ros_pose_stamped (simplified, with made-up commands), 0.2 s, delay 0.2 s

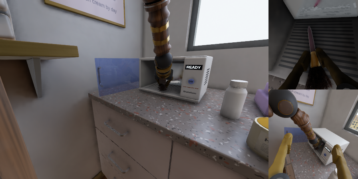R 385 83 339, 46 89 -7, 89 -46 -5, 100. L 670 376 52, 66 34 -67, 45 -89 -1, 14. Camera 151 69 190, 65 71 -28, 74 -68 -1
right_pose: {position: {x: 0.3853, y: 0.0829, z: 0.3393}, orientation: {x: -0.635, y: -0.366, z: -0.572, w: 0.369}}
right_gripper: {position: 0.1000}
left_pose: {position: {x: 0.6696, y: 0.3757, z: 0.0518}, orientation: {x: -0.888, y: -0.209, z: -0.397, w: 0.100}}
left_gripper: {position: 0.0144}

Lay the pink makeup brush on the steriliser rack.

right_pose: {position: {x: 0.3852, y: 0.0829, z: 0.3393}, orientation: {x: -0.634, y: -0.366, z: -0.572, w: 0.370}}
left_pose: {position: {x: 0.6850, y: 0.3792, z: 0.0451}, orientation: {x: -0.888, y: -0.209, z: -0.399, w: 0.095}}
left_gripper: {position: 0.0000}
